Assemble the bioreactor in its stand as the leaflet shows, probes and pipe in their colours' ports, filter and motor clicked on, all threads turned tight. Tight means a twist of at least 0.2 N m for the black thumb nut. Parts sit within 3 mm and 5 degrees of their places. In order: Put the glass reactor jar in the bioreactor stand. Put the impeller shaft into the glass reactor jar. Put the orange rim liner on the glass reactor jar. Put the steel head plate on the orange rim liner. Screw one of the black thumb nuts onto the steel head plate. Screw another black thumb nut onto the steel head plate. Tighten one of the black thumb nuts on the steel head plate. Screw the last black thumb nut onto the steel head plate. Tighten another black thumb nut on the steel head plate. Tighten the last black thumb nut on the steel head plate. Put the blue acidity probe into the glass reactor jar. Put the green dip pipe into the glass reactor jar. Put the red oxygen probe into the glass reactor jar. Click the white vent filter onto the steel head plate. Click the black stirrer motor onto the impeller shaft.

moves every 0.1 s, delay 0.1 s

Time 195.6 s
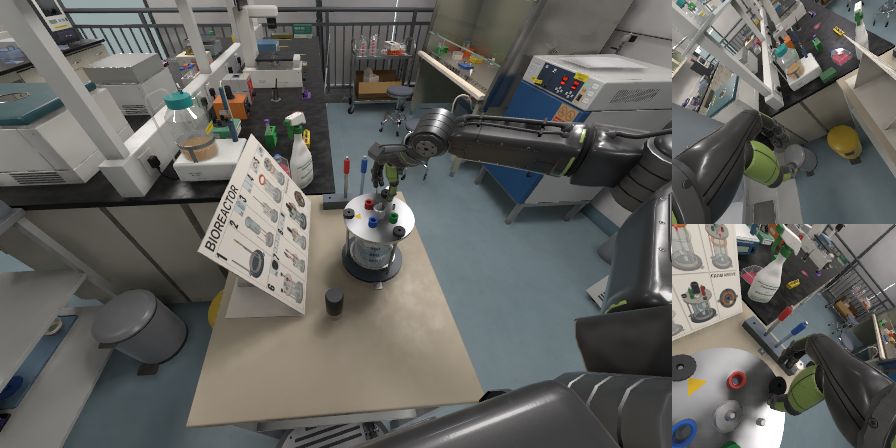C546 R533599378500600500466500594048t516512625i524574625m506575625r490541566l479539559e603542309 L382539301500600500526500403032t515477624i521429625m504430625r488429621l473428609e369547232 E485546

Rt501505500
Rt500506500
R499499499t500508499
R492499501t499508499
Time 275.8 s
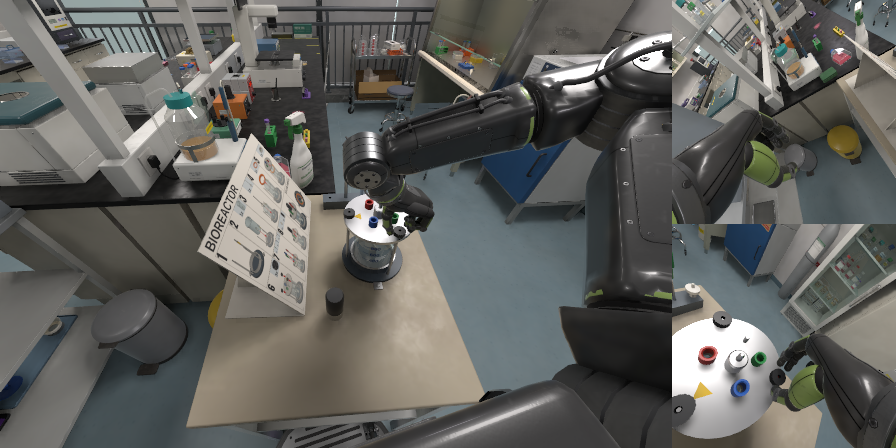C546 R536593341501600500594499534027t515527624i524569625m506569625r490540565l479539559e581520315 L383539301500600500526500403032t515477624i521429625m504430625r488429621l473428609e369547232 E485546

R498464516500488500500t500497500i500500501m500501500r500500501l500500501
R495476532500486500500i500501500
R492489546500485499500t499494501l500500501
R491498553500485499500i500501500e487505508
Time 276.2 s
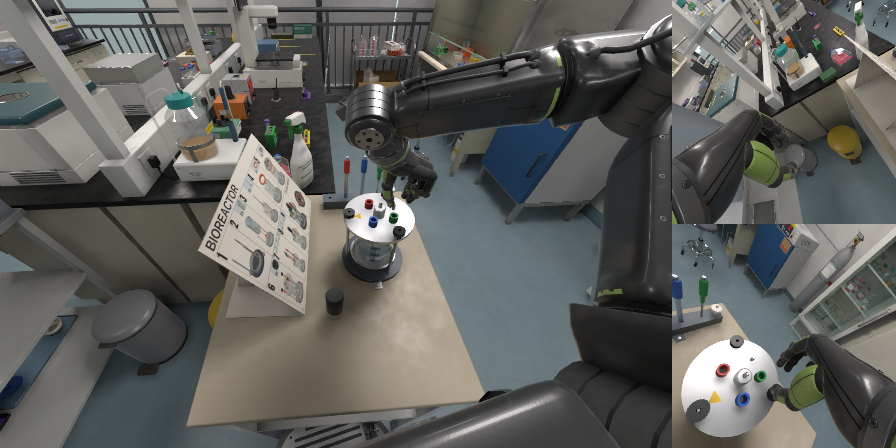C546 R533583354501600500585499552029t515525624i524569625m506569625r490540566l479539560e581518314 L382539301500600500526500403032t515477624i521429625m504430625r488429621l473428609e369547232 E485546

R491500554501486500500e485506509
R491500553501486500500e484508510
R491500553501485500500e482510511
R491502553501485500500e480512511
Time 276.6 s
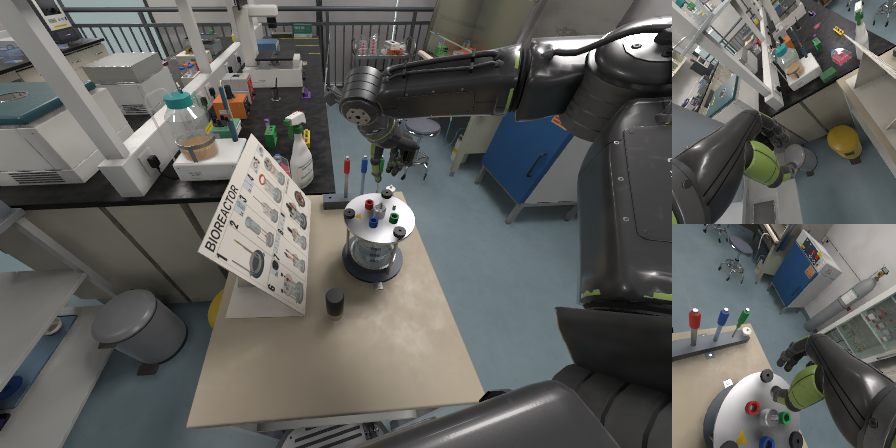C546 R529583377502600500572498569030t515524624i524570626m506569625r490540566l478539560e574521317 L383539301500600500526500403032t515477624i521429625m504430625r488429621l473428609e369547232 E485546

R491504553501486500500e477515512
R491509553502486501500e476519513
R491514551502485501500
R492517546501486500500
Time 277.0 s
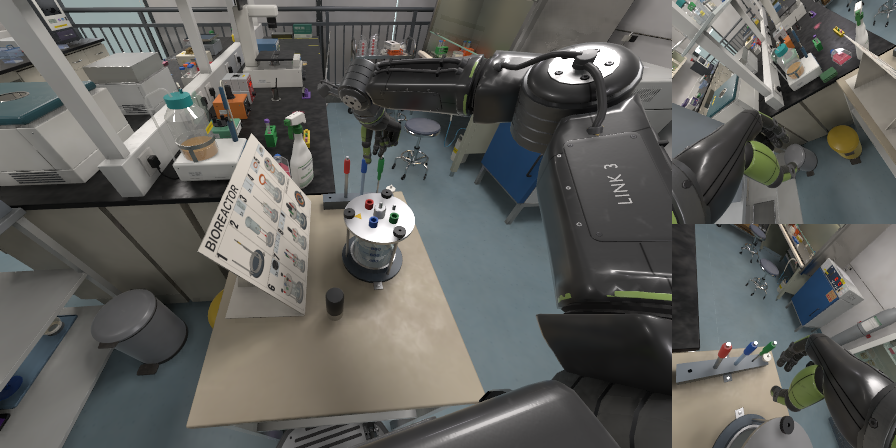C546 R525586400502600501556498583030t515524624i524570626m506569625r490540566l478539560e564528323 L383539301500600500526500403032t515477624i521429625m504430625r488429621l473428609e369547232 E485546

R493516540501488500500
R495513530502491501500
R497509519502494501500
R499505509
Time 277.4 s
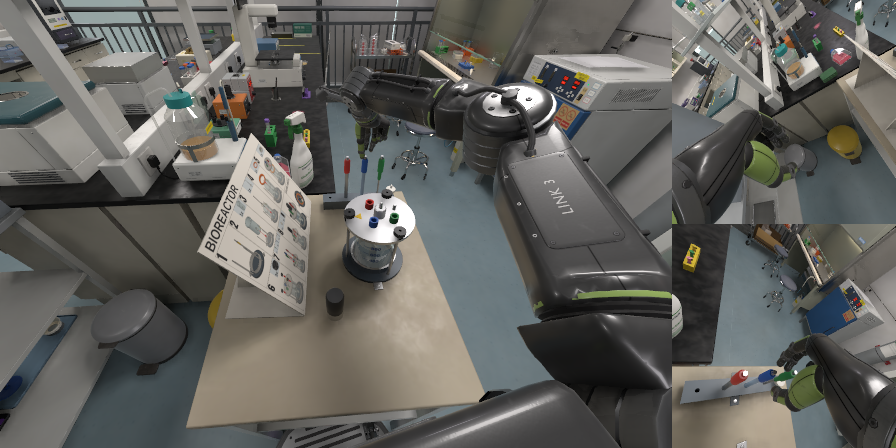C546 R522591414502600502544497590030t515524624i524570626m506570625r490540566l478539560e555537326 L383539301500600500526500403032t515477624i521429625m504430625r488429621l473428609e370547231 E485546

hold
hold
hold
hold
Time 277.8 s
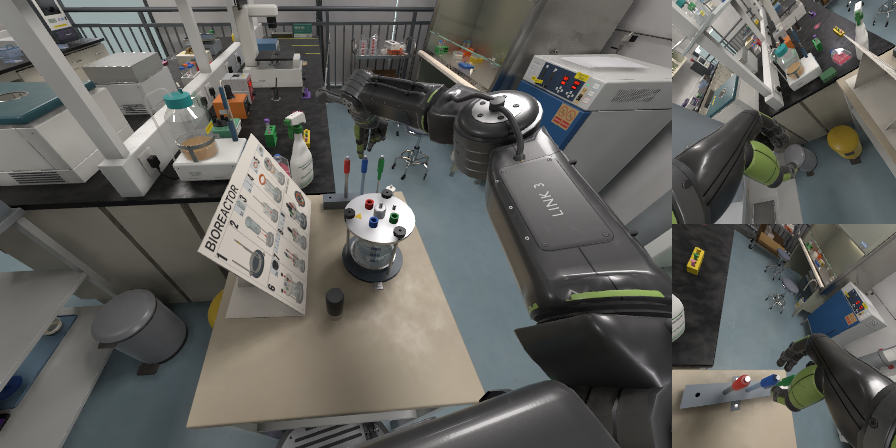C546 R522592415502600503543496590030t515524624i524570626m506570625r490540566l478539560e554538326 L383539301500600500526500403032t515477624i521429625m504430625r488429621l473428609e369547231 E485546

R503506500
R505513501
R505518501
R503518500
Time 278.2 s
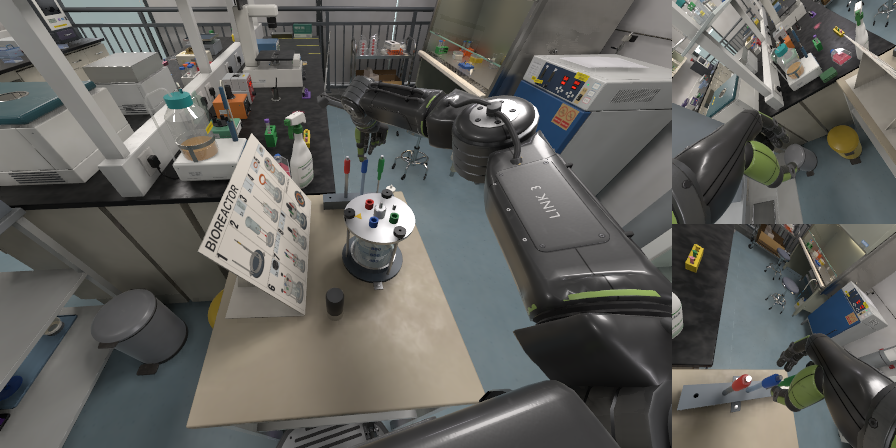C546 R523597416502600503543496590030t515524624i524570626m506570625r490540566l478539560e554541326 L383539301500600500526500403032t515477624i521429625m504430625r488429621l473428609e369547231 E485546

R502514499
R502509499
R501504498e497500499
R501501498
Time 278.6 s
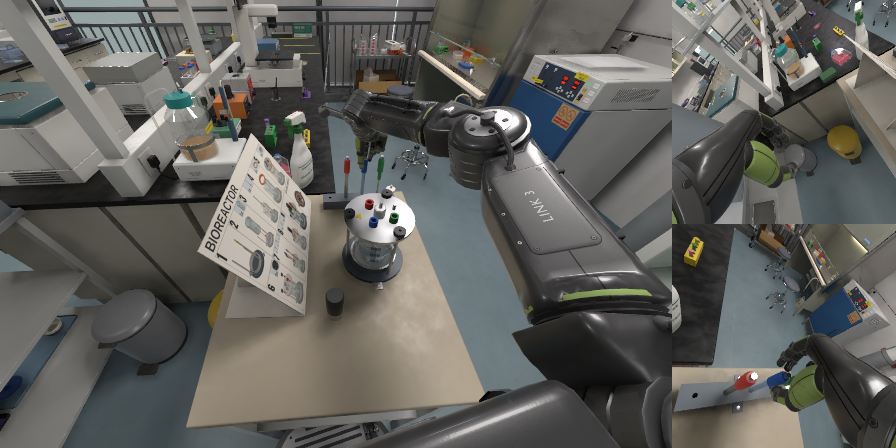C546 R523602415502600503543496590030t515524624i524570626m506570625r490540566l478539560e554543327 L383539301500600500526500403032t515477624i521429625m504430625r488429621l473428609e369547231 E485546

hold
hold
Rt500505500i500494500m500495500
Rt500504500i500497500m500498500
Rt502517496i499491498m500492498r500500498l501501498
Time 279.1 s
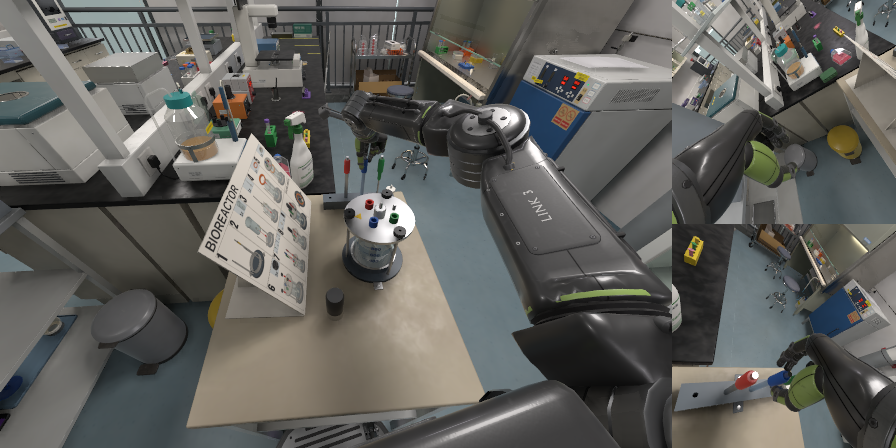C546 R523602416502600503543496590025t515526624i524567626m506567625r490540566l478539560e554542327 L383539301500600500526500403032t515477624i521429625m504430625r488429621l473428609e369547231 E485546

Rt500504500i500494500m500495500r500500499l500500499
Rt500501501i500496500
Rt500502500i500499500m500499500
Rt502521492i499492496m499492496r500501498l501501498
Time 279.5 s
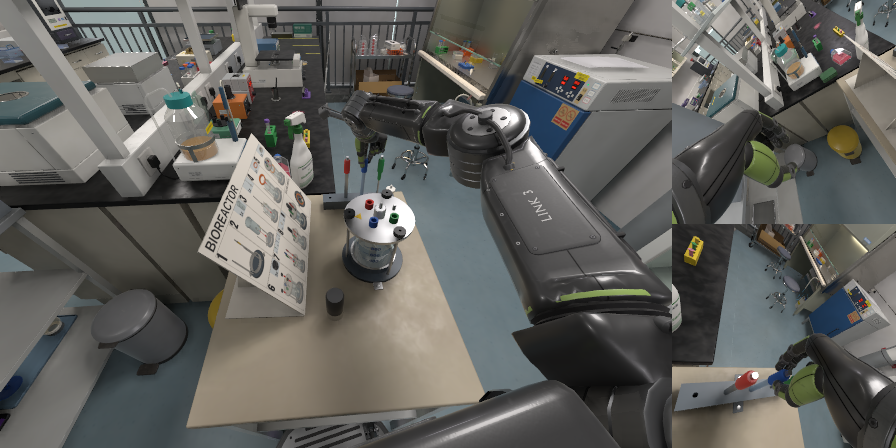C546 R523602416502600503543496590015t515532624i523561625m506562625r490540565l478539559e554542327 L383539301500600500526500403032t515477624i521429625m504430625r488429621l473428609e369547231 E485546

Rt505535482i498485493m499486492r500500497
Rt505536480i497482492m499483491r500500497l501501497
Rt504535481i497481492m499481491r500500497
Rr500500497l500500498
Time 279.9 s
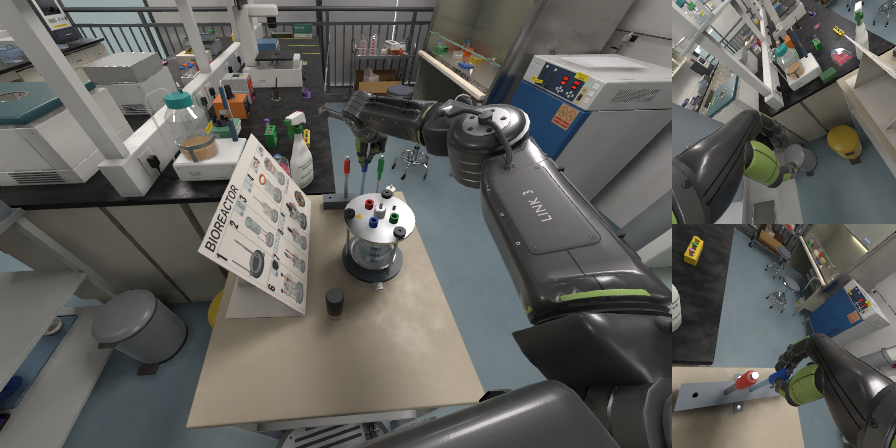C546 R523602416502600503543496590008t517538622i524560624m505562624r490540562l479540556e554542327 L383539301500600500526500403032t515477624i521429625m504430625r488429621l473428609e369547231 E485546

Rt502527487i497485495m501484493r500500497l500500498
Rt500517492i497495498r500500497l500500498
R502499499500500501500t499514493i498500500m505485493l500501498
Rt499514494m504485494r500501498l500501498
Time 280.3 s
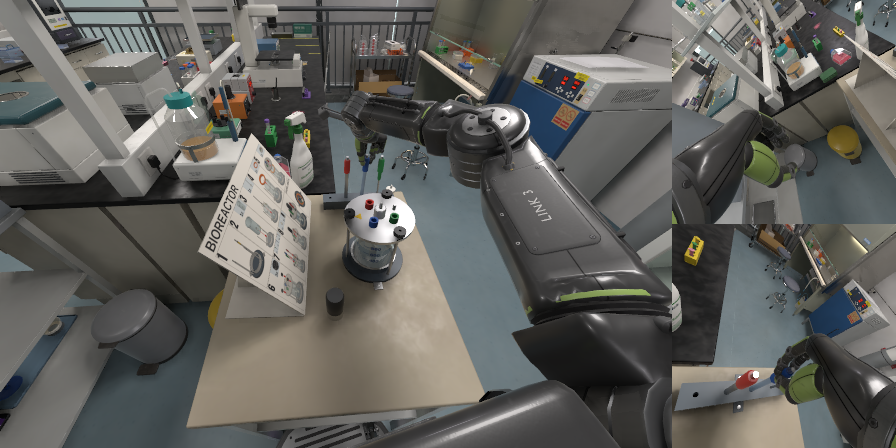C546 R523602416502600503543496590001t517542621i524552622m501564625r490540559l479540554e554542327 L383539301500600500526500403032t515477624i521429625m504430625r488429621l473428609e370547231 E485546

Rt500507497i499500500m502491497r500500499l500500499
Rt501500500i501500500m499498500r500500501l500499501
Rt502498500i501503500m499500499
R502499499t502496500i501505501m499502499
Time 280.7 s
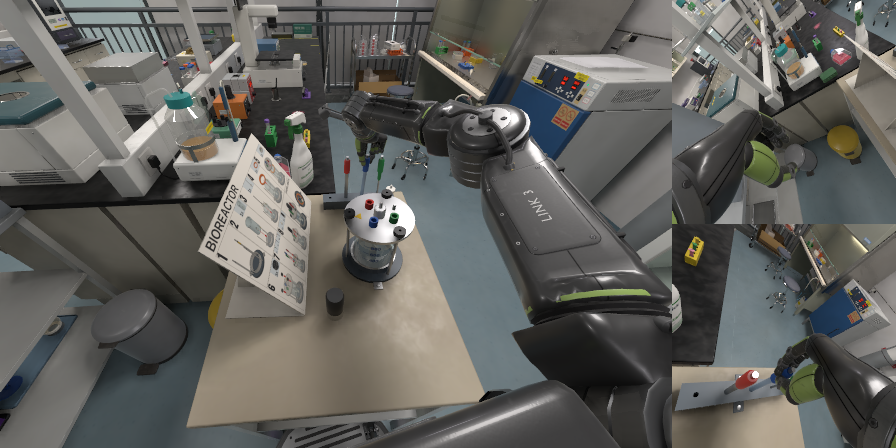C546 R523602416502600503543496590003t516540622i524551622m502567626r490540558l478540553e554543327 L383539301500600500526500403032t515477624i521429625m504430625r488429621l473428609e369547232 E485546

Rt500491501i501511502m500505499r500500502l500500502
Rt499488502i501514503m501505500r500500503l501499504
Ri500511502m503502500r500500504
Rm503497500r500500504l501500504
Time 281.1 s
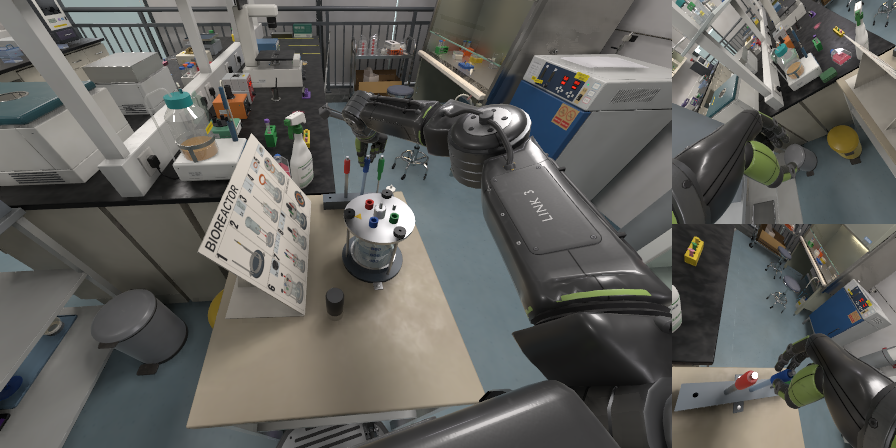C546 R523602416501600503543497590022t516530623i525564624m502572625r490540561l479539556e554542327 L383539301500600500526500403032t515477624i521429625m504430625r488429621l473428609e369547231 E485546

Rt499497501i499502501m503496500r500500502l500500502
Rr500500502
Rr500500502l500500501
Rm501500500
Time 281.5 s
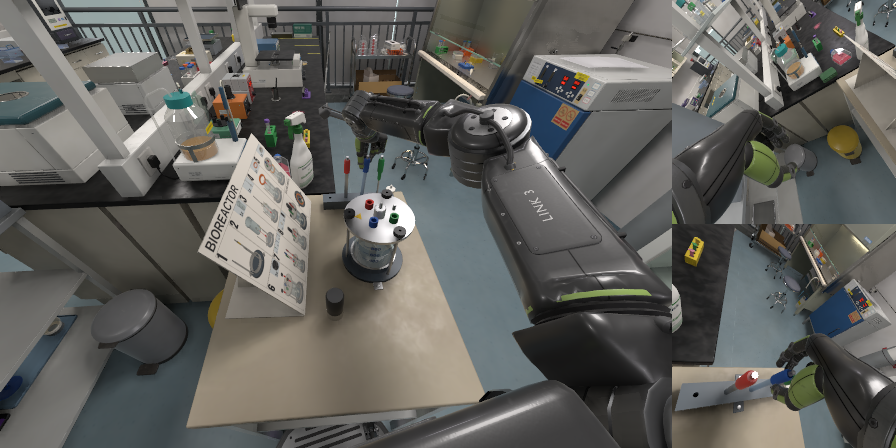C546 R523602416501600503543497590027t515526624i524568626m506568625r490540566l479539559e554542327 L383539301500600500526500403032t515477624i521429625m504430625r488429621l473428609e369547231 E485546

R502499498
R503499498
R504499498
hold
hold
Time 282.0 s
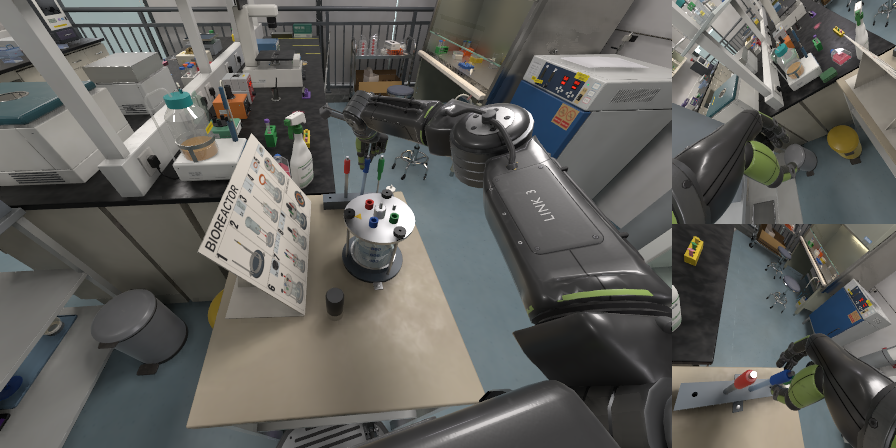C546 R524602415501600503543497590027t515526624i524568626m506568625r490540566l479539560e555542327 L383539301500600500526500403032t515477624i521429625m504430625r488429621l473428609e369547231 E485546

hold
Rt500504500i500495500m500490500
hold
Rt500504500i500494500m500495500
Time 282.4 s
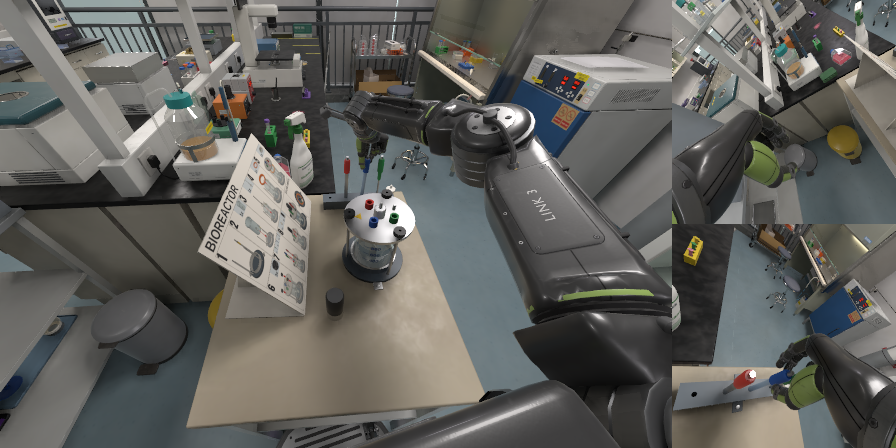C546 R524602415501600503543497590019t515529624i524564626m506561625r490540566l479539560e555542327 L383539301500600500526500403032t515477624i521429625m504430625r488429621l473428609e369547231 E485546

Rt500504500i500494500m500498500
Rt500507498i499496498m500496498
Rt502522492i498490496m499487494r500500497l500500498
Rt504535483i497485493m499481490
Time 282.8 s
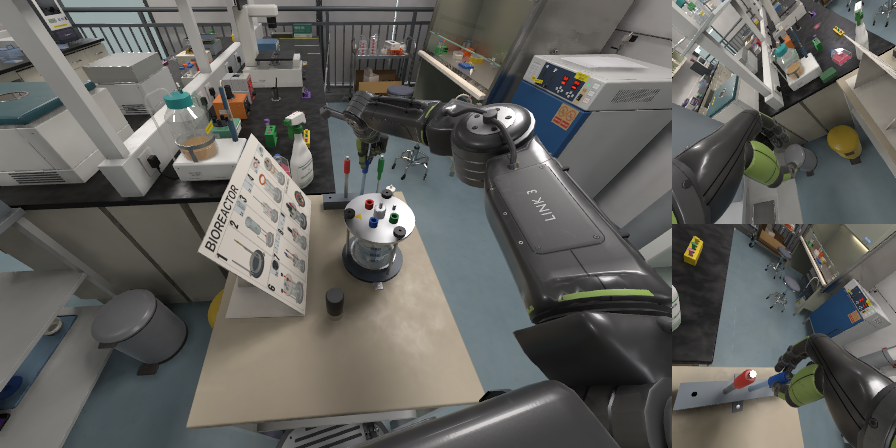C546 R524602415501600503543497590011t516533624i523557624m506560625r490540565l479539559e555542327 L383539301500600500526500403032t515477624i521429625m504430625r488429621l473428609e369547231 E485546

Rt504536481i498485493m499479488r500500497l501500497
Rt503534484i498486494m497478489r500500497
Rt501526489i498491497m496482492l501501497
Rt500520492i498496499m500483492r500500497
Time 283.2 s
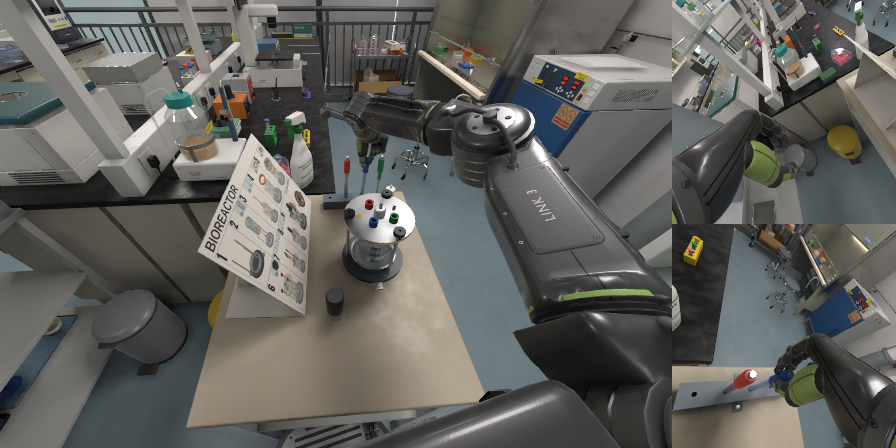C546 R524602415501600503543497590006t517535623i524554623m505560625r491540561l479539556e555542326 L383539301500600500526500403032t515477624i521429625m504430625r488429621l473428609e369547231 E485546

Rt499517493i498497499m501487494r499500497l500500498
Rt498514495i499497499m503489495l500500498
Rt499507497i500498499m500494497r500500499l500500499
Rt500501500i500499500m498498500r501500502l500500501
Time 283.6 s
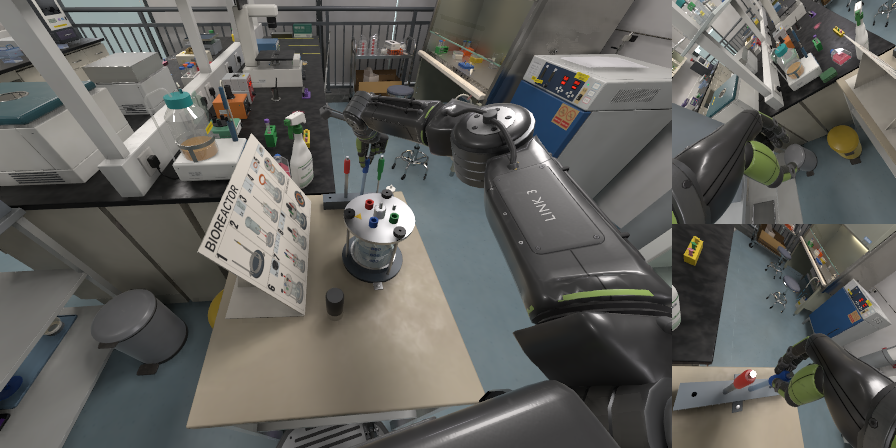C546 R524602415501600503543496590008t517535623i523554623m505560626r490540559l479540553e555542326 L383539301500600500526500403032t515477624i521429625m504430625r488429621l473428609e369547231 E485546

Rt501499500i500502500m498501500r501500502
Rt500497500i500504500m499503500
Rt500493500i501510501m499507499r500500502l501500502
Rt498492500i500512501m501508499r499500502l500500502
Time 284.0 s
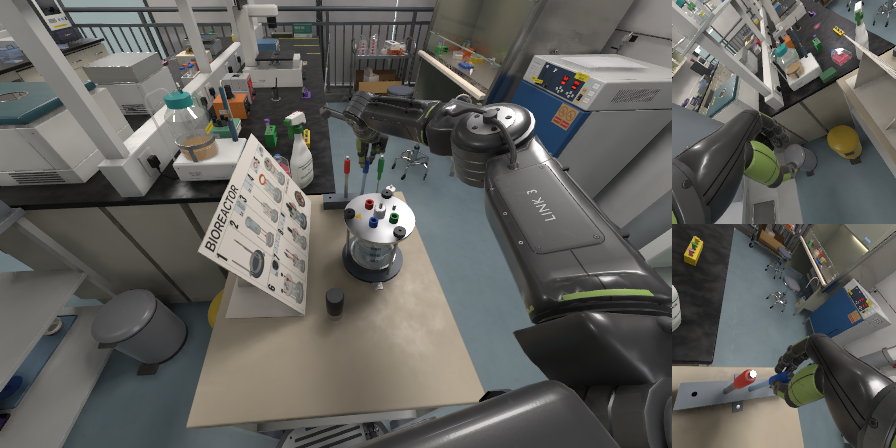C546 R524602415501600503543497590016t518531623i524559624m503564626r491540561l479540555e555542327 L383539301500600500526500403032t515477624i521429625m504430625r488429621l473428609e369547231 E485546

Rt498495501m502505500l500499503
Ri500504501m503501500r499500502l500500502
Rr500500502l500500502
Rt499500500r500500502l500500502
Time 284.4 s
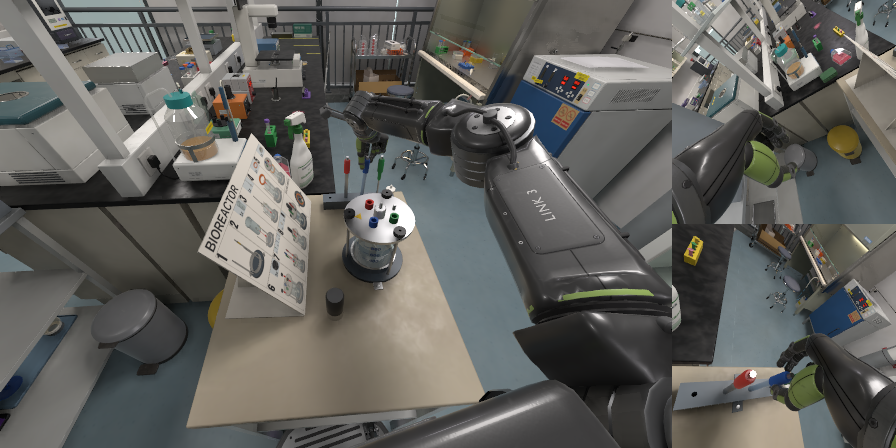C546 R524602415501600503543497590027t516526624i524568625m506568625r490540564l479539558e555542327 L383539301500600500526500403032t515477624i521429625m504430625r488429621l473428609e369547231 E485546

R502499498r500500502
R504499498
R504498498
hold
hold
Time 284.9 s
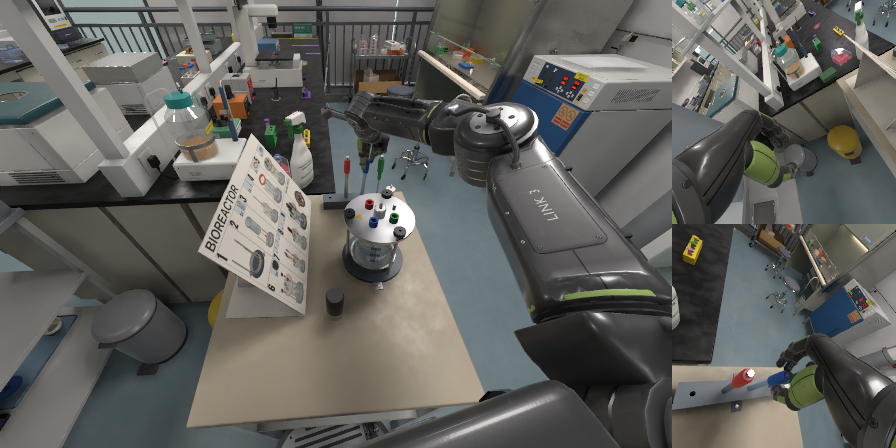C546 R525602415501600503543497590027t515526624i524568625m506568625r490540566l479539560e556542326 L383539301500600500526500403032t515477624i521429625m504430625r488429621l473428609e369547231 E485546

hold
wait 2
R502500498t500510500i500495500m500490500
R503500497
Rt500504500i500495500m500495500
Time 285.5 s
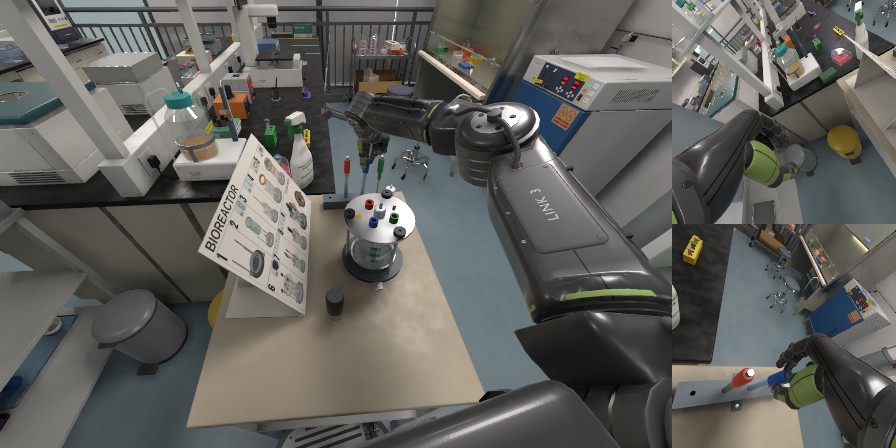C546 R525602415501600503543497590016t515532624i524564625m506561626r490540566l479539560e557542326 L383539301500600500526500403032t515477624i521429625m504430625r488429621l473428609e369547231 E485546

Rt500499500i500495500
Rt500501500i500499500m500498499
Rt501508498i499498499m500495498r500500499l500500499
Rt501514496i499496498m500493497r500500497l501500497
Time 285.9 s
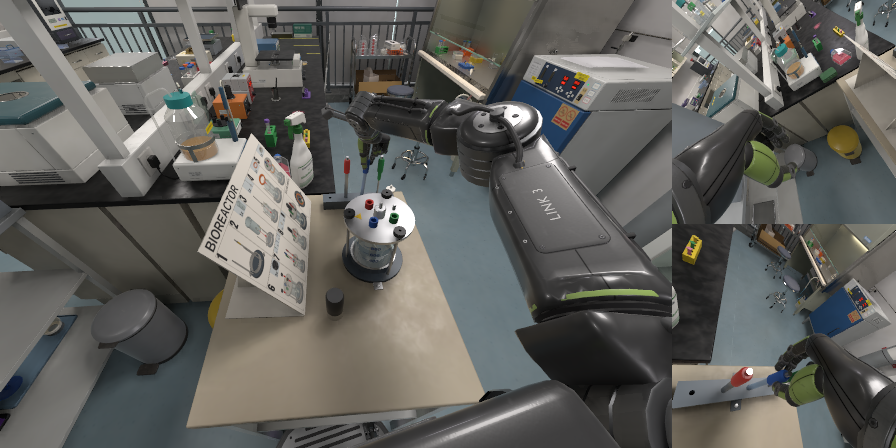C546 R525602415501600503543497590014t515532625i524561625m506561625r490540565l478539559e557542326 L383539301500600500526500403032t515477624i521429625m504430625r488429621l473428609e369547231 E485546

Rm500493497
R502496499t500512496i499495498m500492497r500500497l501501497
R501487498r500500497l501500497
R501476498i499496499l500500498
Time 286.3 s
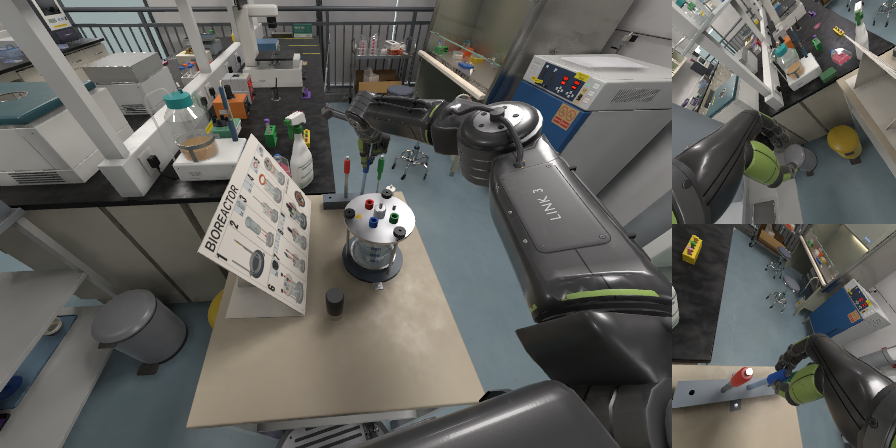C546 R525600414501600503543497590011t516534624i523560624m507560625r490540561l479540556e557541326 L383539301500600500526500403032t515477624i521429625m504430625r488429621l473428609e369547231 E485546

R501469495500498500500r500500497l500500498
R502465490500496500500
R502463479500492500500r500501497l500501498
R502461470500488500500e533472487
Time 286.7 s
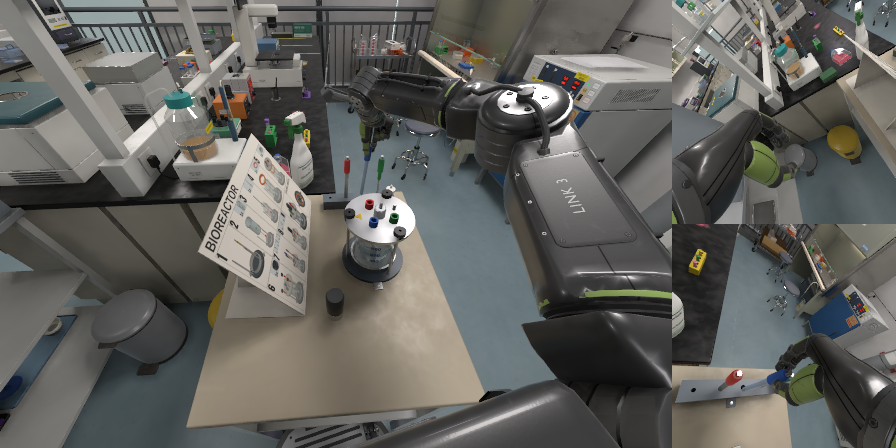C546 R525586410501600503537496593011t516534624i523560625m507560625r490540558l479540553e564533324 L383539301500600500526500403032t515477624i521429625m504430625r488429621l473428609e370547231 E485546

R502458464500486500500t500512496l500501498e535470483
R501457461500485500500t500514495i499495498m499491496r500501499e534474481
R501457461500484500500t501516495i499494498m499490496l500501499e532479481
R501457461499484500500i499493498r499501499l500501499e528483481
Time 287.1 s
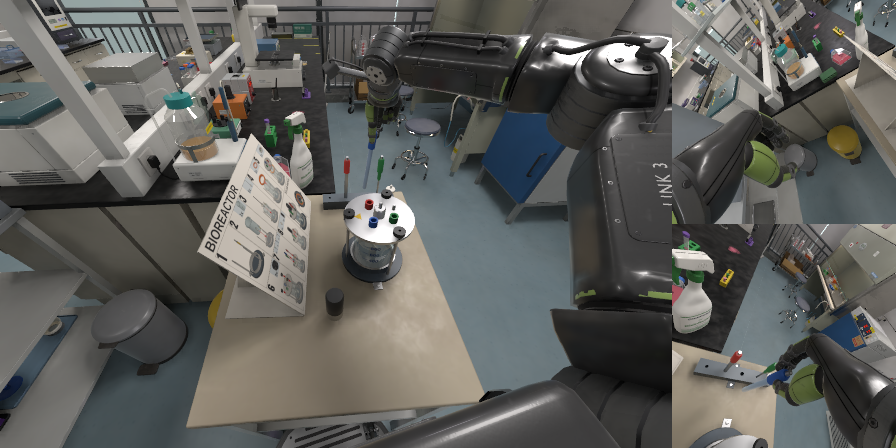C546 R525568395501600505516495599011t516534624i523560625m506560625r490541557l478541551e579521316 L383539301500600500526500403032t515477624i521429625m504430625r488429621l473428609e369547231 E485546

R501457461499484500500r499501499e525485481
R501458461499484500500t500517494r499502499
R501462457499484500500
R500469452499484500500
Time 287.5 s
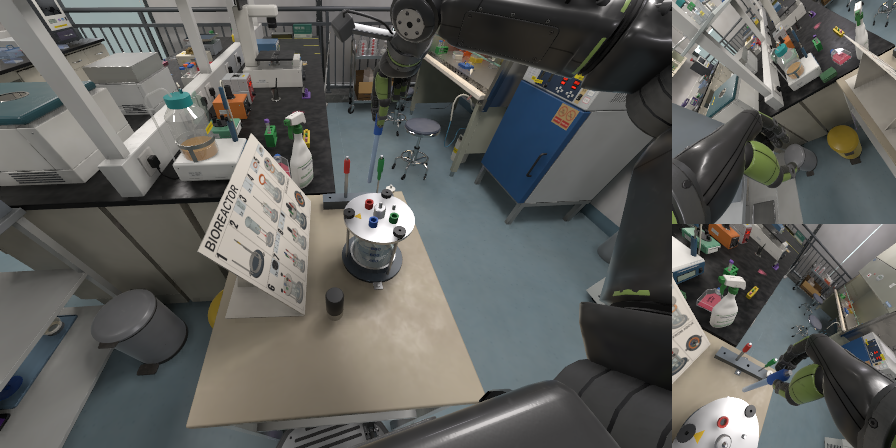C546 R525551378500600504493496600011t515534624i523560625m506560625r490543556l478542551e590516307 L382539301500600500526500403032t515477624i521429625m504430625r488429621l473428609e369547232 E485546

R501481448499484500500e526498481
R501492446499484500500e527503481
R501502450499484500500e525508484
R501508458499486500500e521511488
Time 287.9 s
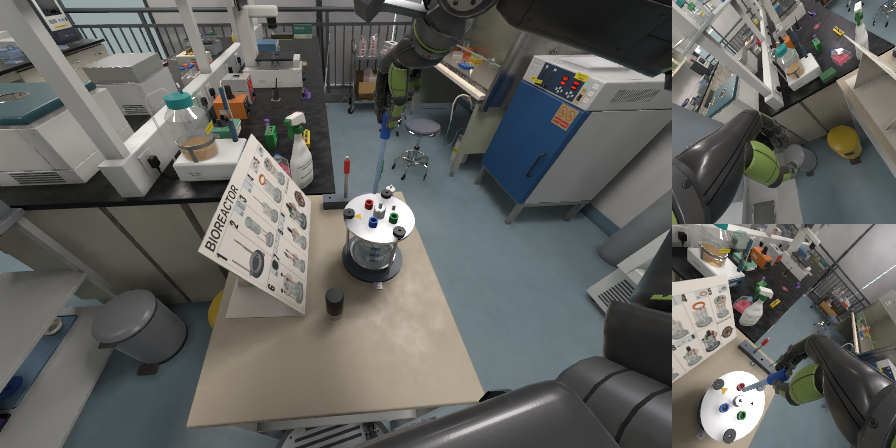C546 R524547356499600504470496595011t515534624i523560625m506560625r489543556l478542551e602517300 L382539301500600500526500403032t515477624i521429625m504430625r488429621l473428609e369547232 E485546

R501513473499489501500e515511493
R500515487499492500500
R500510495499496500500t500514495i499495498m499491496
Rt500511497i500497499m499492497
